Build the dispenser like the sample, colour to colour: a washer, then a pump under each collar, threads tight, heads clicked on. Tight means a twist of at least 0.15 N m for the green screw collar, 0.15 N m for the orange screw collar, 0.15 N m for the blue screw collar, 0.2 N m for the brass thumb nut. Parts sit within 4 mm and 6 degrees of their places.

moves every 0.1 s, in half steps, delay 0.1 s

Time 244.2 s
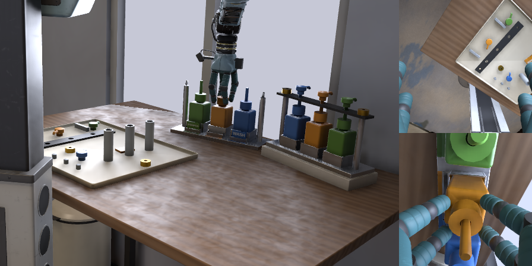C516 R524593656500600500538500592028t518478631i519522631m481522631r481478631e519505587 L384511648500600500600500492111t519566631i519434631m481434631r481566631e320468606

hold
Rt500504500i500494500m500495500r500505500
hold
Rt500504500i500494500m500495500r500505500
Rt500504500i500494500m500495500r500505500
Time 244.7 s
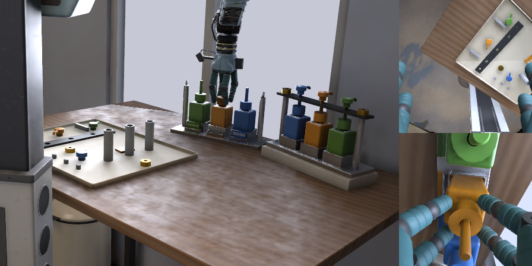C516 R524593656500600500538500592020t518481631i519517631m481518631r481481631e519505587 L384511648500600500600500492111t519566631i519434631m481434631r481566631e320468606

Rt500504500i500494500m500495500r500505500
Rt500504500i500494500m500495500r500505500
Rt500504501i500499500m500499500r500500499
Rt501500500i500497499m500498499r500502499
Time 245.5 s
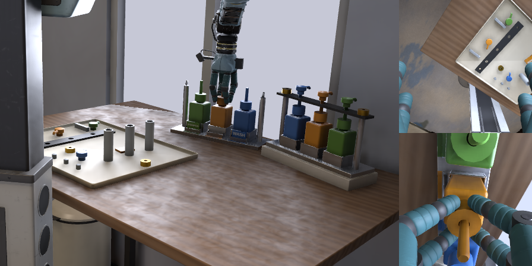C516 R524593656500600500539500592005t519488630i519509630m481511630r481486631e519505587 L384511648500600500600500492111t519566631i519434631m481434631r481566631e320468606

R498500498500588498500r500523489e495494505
R498500498502626500500i500479489m500479489
R496500497502642500500t499513494i500477487m500477487r500525487
R496500497500648500500t499515493i500475485m500474485r500528485
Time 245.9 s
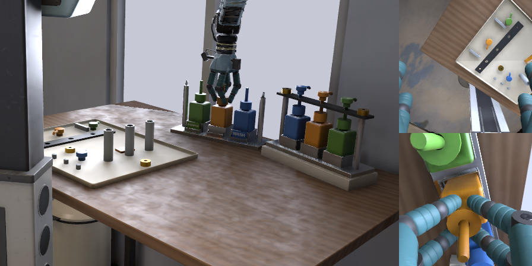C516 R524593656500600500581500558002t519490629i519508630m481511630r481486631e518505587 L384511648500600500600500492111t519566631i519434631m481434631r481566631e320468606

R498500498500650500500t499515492i500473483m500472483r500530483
R498500498500650500500r500531483
R498500498502650498500m500472483e497494506
R496500497502650498500
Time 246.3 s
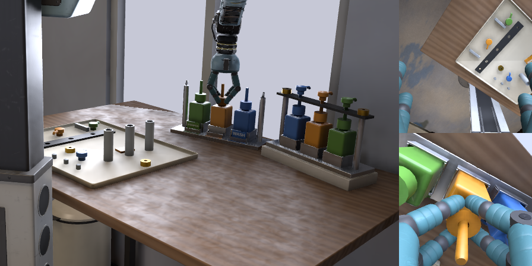C516 R524593656500600499598500480000t519492628i519507629m481511630r481486631e518505587 L384511648500600500600500492111t519566631i519434631m481434631r481566631e320468606

R496500497502650498500
R498500498502648500500
R500500498500648500500
R500500498500650500500
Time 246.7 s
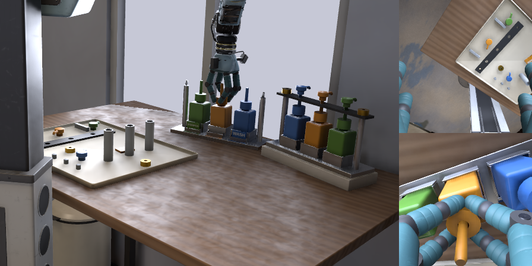C516 R524593656500600500553500415000t519492628i519507629m481511630r481486631e518504587 L384511648500600500600500492111t519566631i519434631m481434631r481566631e320468606

R498500498500642500500e494496509
R498500498500604498500
R498500498500560498500
R498500498
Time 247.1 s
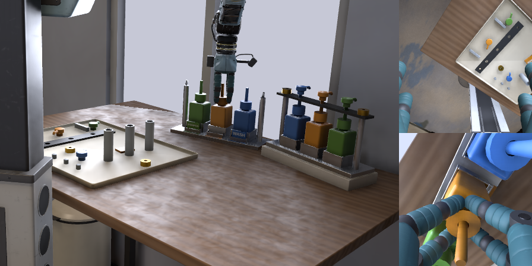C516 R524593656500600500493500400000t519492628i519506629m481511630r481486631e518503588 L384511648500600500600500492111t519566631i519434631m481434631r481566631e320468606

hold
hold
hold
R498500498500518500500
R498500498500530500500
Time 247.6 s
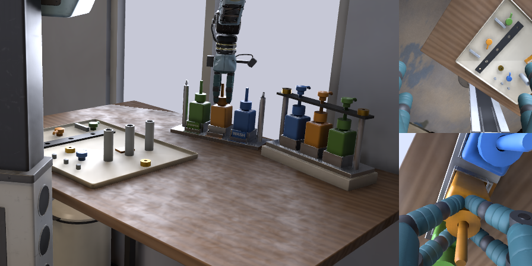C516 R524593656500600500490500401000t519492628i519506629m481511630r481486631e518503588 L384511648500600500600500492111t519566631i519434631m481434631r481566631e320468606

R498500498500530500500
R498500498500520498500
hold
hold
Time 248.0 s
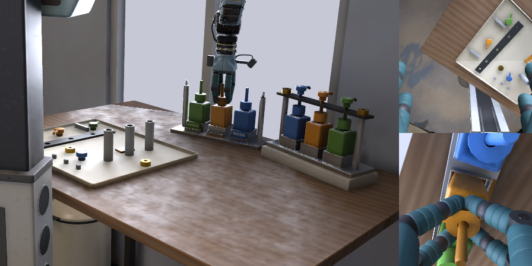C516 R524593656500600500477500403000t519492628i519506629m481511630r481486631e518503588 L384511648500600500600500492111t519566631i519434631m481434631r481566631e320468606

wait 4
R498498500
hold
hold
Rt499512494i500480487m500476486r500527485
Rt499503500i500486493m500482492r500519492
Rt499481507i500512505m500507504r500496503
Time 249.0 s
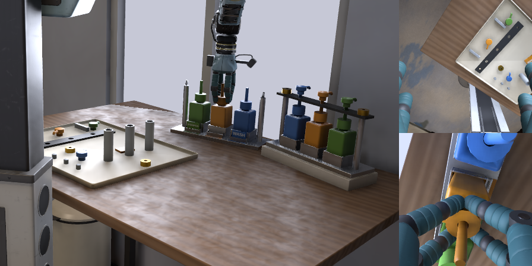C516 R524593656500600500476500403000t519492628i519506629m481511630r481486631e518503588 L384511648500600500600500492111t519566631i519434631m481434631r481566631e320468606

Rt499462507i500533507m500531506r500466505
R498502498500502500500t499450502i500551503m500550501r500456501
Ri500542500m500540499r500461498
Rt500479496i500532495m500530495r500472495
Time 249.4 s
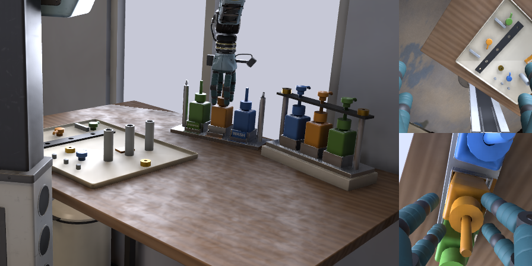C516 R524593656500600500475500403075t519450635i519541636m481544636r481454636e518503588 L384511648500600500600500492111t519566631i519434631m481434631r481566631e320468606

Rt500489497i500519495m500516496
Ri500511497
R499494496t500503500i500498499m500497499r500504499
R494470497t500512500i500489500m500489500r500511500
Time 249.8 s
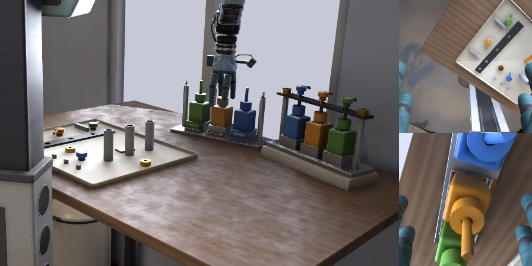C516 R524593656500600500475500403111t519435631i519564631m481565631r481435632e518503588 L384511648500600500600500492111t519566631i519434631m481434631r481566631e320468606

R487442494500496500500
R455418487500486500500t500510499i500490499m500490499r500510499
R422406480500476500500t500510499i500490499m500490499r500510499
R383422469500464500500t500511495i500490497m500490498r500510499
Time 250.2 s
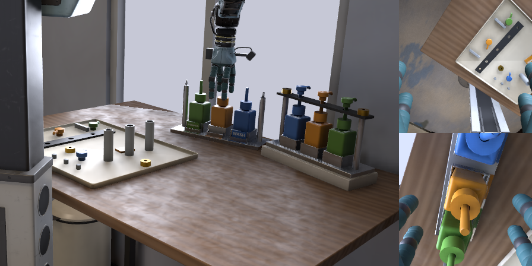C516 R520585655500600500479500402086t519449631i519552631m481552631r481448632e522496585 L384511648500600500600500492111t519566631i519434631m481434631r481566631e320468606

R360448464500456500500t500512488i500489490m500489490r500511491e507458497
R344480459498450500500t500517482i500485484m500485485r500513486
R339504458498448502500t500514485i500485484m500484483r500516483
R337524458498446502500t500510490i500488487m500488487r500513486
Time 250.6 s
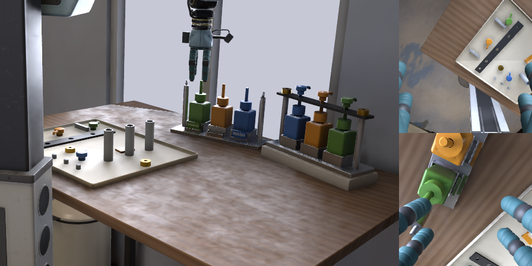C516 R499576650501600500502500400052t519467617i519536621m481536621r481462622e522491584 L384510648500600500600500492111t519566631i519434631m481434631r481566631e320468606

R337536458498448502500t500504496i500495494m500495493r500509490
R340544459498448502500i500497496m500497496r500504496e445514554
R342550459498450502500i500499500m500499500r500500501e432518560
R344558459498450502500t500504498i500494498m500495498r500504499
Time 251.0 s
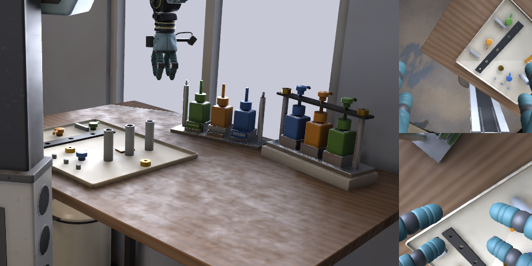C516 R474582644501600499530499405037t519474610i519527611m481527611r481473611e515493592 L384511648500600500600500492111t519566631i519434631m481434631r481566631e320468606

R348564460500452502500t500501500i500499500m500499500r500501500
R350570462500452502500t500503498i500494497m500494497r500506496
R354576461500454502500t500498501i500501499m500501499r500499499
R360582464500454502500
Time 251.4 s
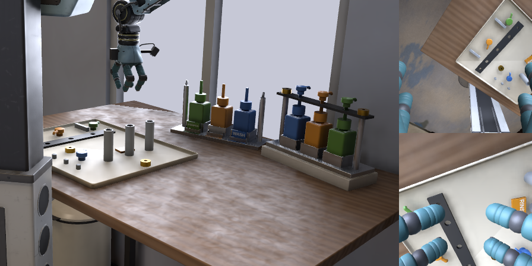C516 R450592638501600499554498416030t519476609i519523610m481523610r481477610e500499601 L383511648500600500600500492111t519566631i519434631m481434631r481566631e320468606

R370586465500458502500
R395584471502466502500
R425574478502476502500
R457550487502486502500
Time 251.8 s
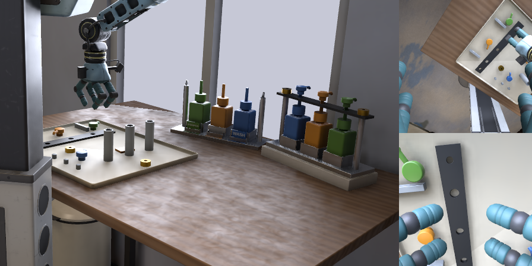C516 R430605633501600498571498430034t519474610i519525610m481526610r481474610e485509605 L383511648500600500600500492111t519566631i519434631m481434631r481566631e320468606

hold
R496510497502498500500
hold
hold
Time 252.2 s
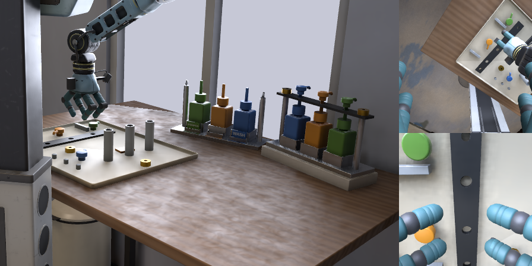C516 R427609632501600499574498433035t519474610i519525610m481526610r481474610e482511604 L383511648500600500600500492111t519566631i519434631m481434631r481566631e320468606

hold
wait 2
R504502499
hold
hold
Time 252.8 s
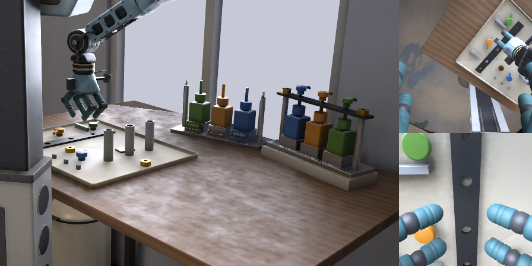C516 R427610632501600499574499433035t519474610i519525610m481526610r481474610e482511604 L383511648500600500600500492111t519566631i519434631m481434631r481566631e320468606

R502502498
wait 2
R501524496
R501544496
R501564494
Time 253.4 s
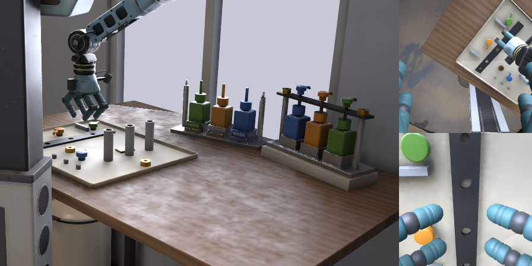C516 R427611632501600499574499433035t519474610i519525610m481526610r481474610e481513604 L383511648500600500600500492111t519566631i519434631m481434631r481566631e320468606

R503568496
R501560496
R500546498
R500528498
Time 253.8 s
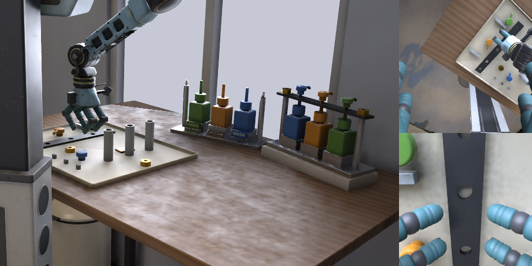C516 R427621632501600499574498433035t519474610i519525610m481526610r481474610e478519602 L383511648500600500600500492111t519566631i519434631m481434631r481566631e320468606

hold
hold
R502502498
hold
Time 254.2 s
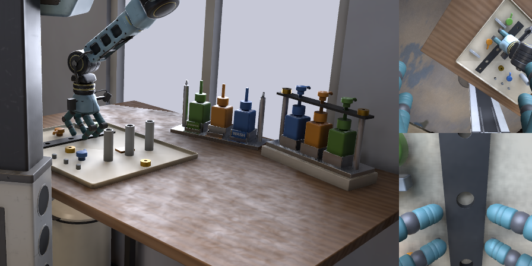C516 R427624632501600499574499433035t519474610i519525610m481526610r481474610e477520602 L383511648500600500600500492111t519566631i519434631m481434631r481566631e320468606

hold
Rt500503499i500496499m500496499r500504499
hold
Rt500503499i500496499
Rt500506500i500495500m500495500r500506500
Rt500505500i500495500m500495500
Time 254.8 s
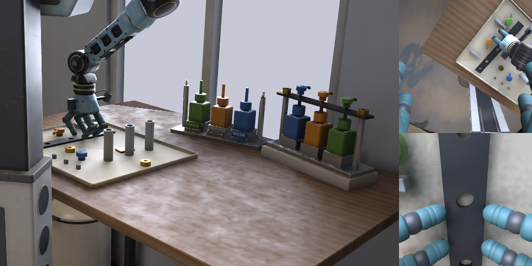C516 R427623632501600499574499433027t519478610i519521609m481522609r481478610e477520602 L383511648500600500600500492111t519566631i519434631m481434631r481566631e320468606

Rt500500499i500501500m500497500r500500499
Rt500502498i500496498m500496498r500504497
R502504498t500502498i500496497m500496497r500504497
R508492501500496500500t500505498i500494497m500495497r500507497
R518470503500490500500i500494497m500494497
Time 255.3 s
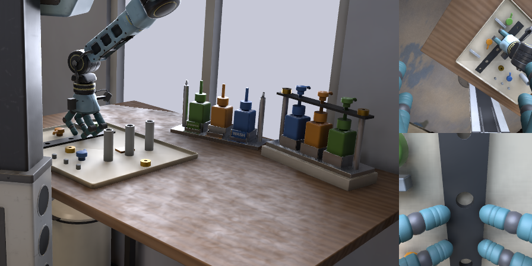C516 R427623632501600499574499433022t519480608i519519608m481519609r481481608e477520602 L383511648500600500600500492111t519566631i519434631m481434631r481566631e320468606

R541448509500474500500i500493497r500507497e545452513
R574430518500454502500t500505498i500492496m500492496r500508496
R603422526500436502500t500505497m500492495r500508495
R623420529500424502500t500506497i500491495m500491495r500509495
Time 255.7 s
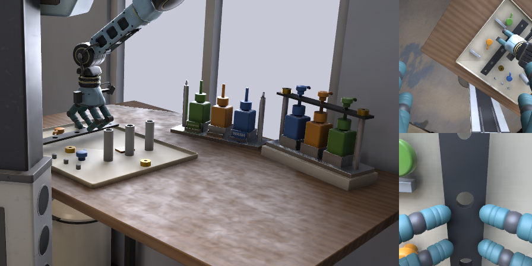C516 R434615634501600500584499446022t519481609i519519609m481519609r481481609e487511603 L383511648500600500600500492111t519566631i519434631m481434631r481566631e320468606

R632422533498418500500
R636426534498416500500t500507496i500489494m500490494r500510494
R636428534498416500500i500489493m500489493r500511493
R636430534498414500500
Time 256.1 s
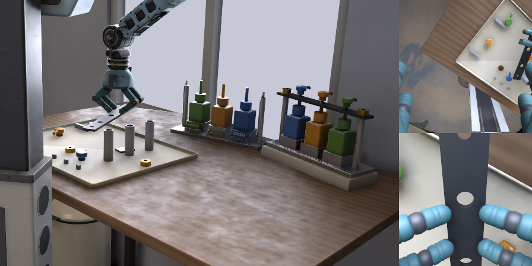C516 R455603640501600500599499487022t519481609i519519609m481519609r481481609e503502599 L383511648500600500600500492111t519566631i519434631m481434631r481566631e320468606

R636432534500414500500t500508495i500487492m500488492r500512492
R636434534500414500500
R638436534500414500500t500509494i500486491m500487491r500513491
R638436536500412500500
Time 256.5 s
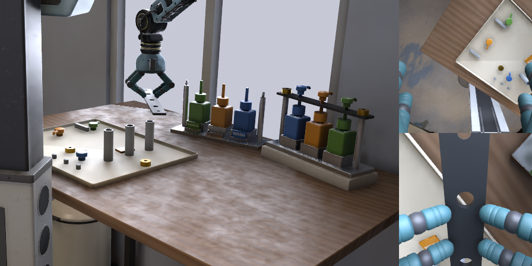C516 R476592646500600500594500533022t519481609i519519609m481519609r481481609e515496592 L383511648500600500600500492111t519566631i519434631m481434631r481566631e320468606

R640440536498412500500i500485490m500485490r500515490
R638444536498412500500e526482474
R625456532500420500500t500510493i500484489m500484489r500516489
R603470526500434498500
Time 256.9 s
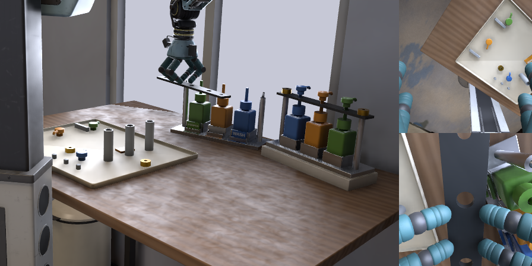C516 R498582652500600500568500573022t519481609i519519609m481519609r481481609e521493586 L384511648500600500600500492111t519566631i519434631m481434631r481566631e320468606

R572486517500454498500t500511493i500483488m500483488r500517488
R539494508500474498500
Rt500512492i500482487m500482486r500518487
hold
